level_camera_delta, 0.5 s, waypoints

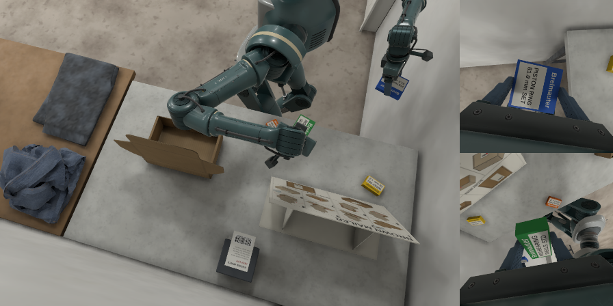R 183 870 353, 25 88 41, -84 -1 54, 52. L 571 987 611, 29 94 -20, -55 0 -83, 90. Base. Camera 1951, -2 94 33, 100 2 0

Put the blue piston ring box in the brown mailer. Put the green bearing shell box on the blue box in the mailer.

R500499500500500500498 L500500500500500500497 B483492449
